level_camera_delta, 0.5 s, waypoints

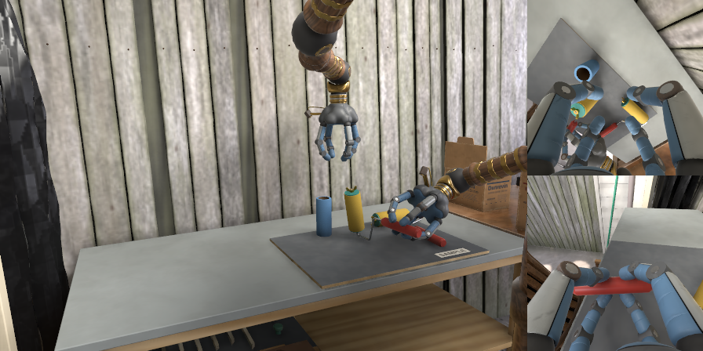R 383 390 1109, -80 34 -49, -15 67 72, 33, tips 0 -26 177, 26 -3 177, -2 26 177, -26 5 177. L 252 217 1383, -1 100 -1, -34 0 94, 60, tips 0 40 179, 40 0 179, 0 -39 179, -40 0 179. Base. Camera 491, -1 20 98, 100 4 0

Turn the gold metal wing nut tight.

R498514494527493470484t497517490i477518486m517477486r525481485 L496496506501501501501t500500500i501500500m500500500r500500500 B500500500
